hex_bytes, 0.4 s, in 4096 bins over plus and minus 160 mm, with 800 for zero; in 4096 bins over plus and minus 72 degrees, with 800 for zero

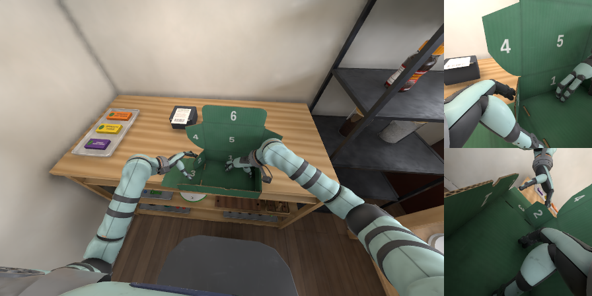R 63 560 301, -3 100 2, -95 -3 30, 81, tips 13 -10 102, 18 89 104, 3 90 105. L -118 518 305, 68 73 -11, -17 0 -99, 81, tips 13 10 103, 17 -90 104, 3 -90 105. Base. Head 6 46. Camera 1373, -1 79 61, 100 1 0

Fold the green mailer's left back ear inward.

8037F97FE800800800000800800800800800800800800800A357C5A198E080470C00D80080080080C8087FD800800800800800800800800
